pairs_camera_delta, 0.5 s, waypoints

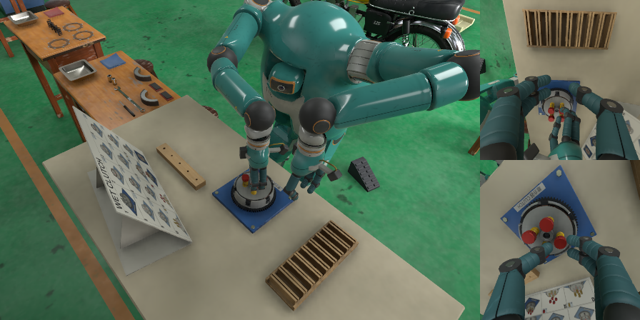R 42 57 952, -2 69 73, 18 72 -67, 21, tips 0 -20 145, 12 18 146, -12 19 146. L 152 76 819, 0 69 72, -76 47 -45, 27, tips 0 23 145, 12 -22 146, -12 -22 146. Base. Camera 848, 1 -69 -72

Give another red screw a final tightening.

R: position x=-1 y=+10 z=+11 rotation rx=+0.0 ry=-0.4 rz=-0.4 grip=-1 thumb thumb_x=+0 thumb_y=+1 thumb_z=+0 index index_x=+0 index_y=+0 index_z=+0 middle middle_x=+0 middle_y=-1 middle_z=+0 | L: position x=+0 y=+0 z=+0 grip=+1 thumb thumb_x=+0 thumb_y=+1 thumb_z=+0 index index_x=+0 index_y=-1 index_z=+0 middle middle_x=+0 middle_y=+0 middle_z=+0 | base forward=+0 left=+0 turn_left=+0.0
